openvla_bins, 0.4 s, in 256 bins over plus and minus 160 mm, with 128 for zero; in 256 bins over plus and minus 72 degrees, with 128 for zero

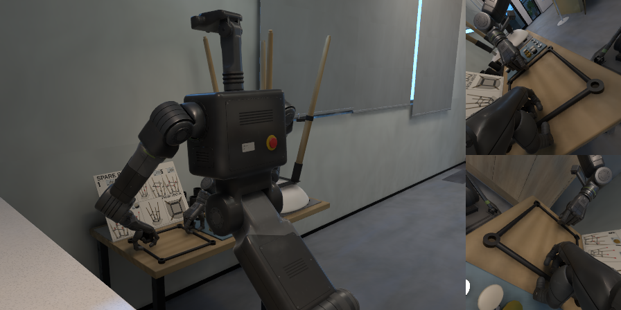R -168 347 1770, 1 98 20, -75 14 -65, 14, tips 18 27 107, 17 68 108, 6 43 75, -10 40 67, -22 39 60. L -350 381 1613, 1 98 21, -75 14 -64, 14, tips 17 -27 107, 17 -68 107, 6 -43 74, -10 -40 66, -21 -39 60. Base. Camera 1266, 0 -98 -21

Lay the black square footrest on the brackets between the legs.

128 137 129 128 128 128 37 128 128 128 128 128 128 128 128 128 128 128 128 128 128 128 128 136 130 128 128 128 38 128 128 128 128 128 128 128 128 128 128 128 128 128 128 128 128 128 128
